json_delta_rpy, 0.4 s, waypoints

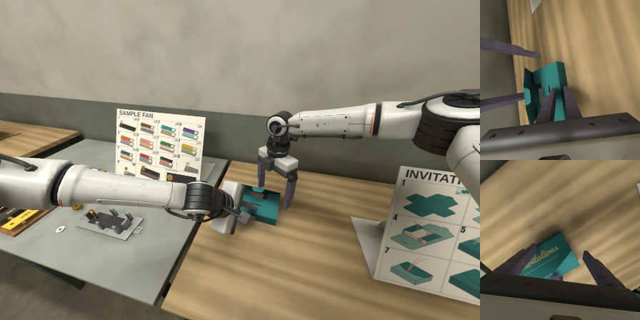R 508 -222 62, -10 0 -100, -94 -34 9, 120. L 466 -131 39, 29 -57 -77, -70 42 -58, 21. Base. Camera 154 -19 502, 78 -18 -59, -22 -97 0

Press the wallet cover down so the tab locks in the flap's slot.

{"right": {"position": {"x": -23.2, "y": 13.6, "z": 9.3}, "rotation": {"roll": -1.7, "pitch": -3.6, "yaw": 0.0}, "grip": 0.93}, "left": {"position": {"x": 1.6, "y": 0.7, "z": -4.4}, "rotation": {"roll": 0.4, "pitch": 0.5, "yaw": 0.5}}, "base": {"forward": 0.0, "left": -0.1, "turn_left": 0.0}}
